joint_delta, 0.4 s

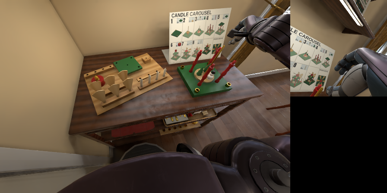R joints 91 97 -72 124 38 -69 72, 454 -462 281, 52 -24 -82, 63 -53 56, 34, tips 13 16 105, 18 63 106, 4 63 105, -10 64 102, -23 65 92. Torso joints 538. Base. Camera 118 -18 486, 53 -12 -84, -22 -98 0

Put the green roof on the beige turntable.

R478429514506489530264501t500500500i499501500m500499500r500500500l500500500 B500500500
